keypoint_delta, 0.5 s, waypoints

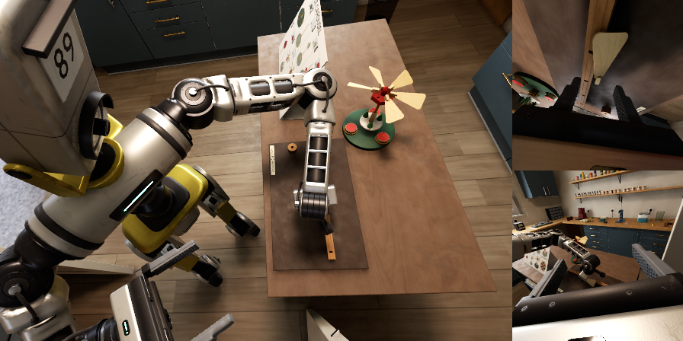R -127 381 14, 84 7 54, 55 -14 -82, 110. L 85 737 286, 14 85 51, -98 17 -2, 56. Base. Camera 793, -12 89 44, 99 14 0

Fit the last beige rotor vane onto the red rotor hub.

R500500500 L503513508541492501458506499 B500500500
